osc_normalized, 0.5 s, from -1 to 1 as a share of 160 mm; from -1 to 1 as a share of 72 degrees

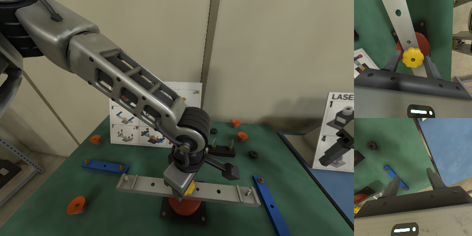R 331 -409 171, 0 0 -100, -31 -95 0, 70. L 275 -2 108, 0 0 -100, -85 52 0, 60. Base. Head 5 38. Camera 126 8 454, 79 7 -61, 9 -100 0

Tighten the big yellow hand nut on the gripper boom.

[0.000, 0.000, 0.000, 0.000, 0.000, 0.000, -0.27, -0.001, 0.003, 0.000, 0.000, 0.000, 0.004, 0.39, 0.000, 0.000, 0.000, 0.000, 0.000]
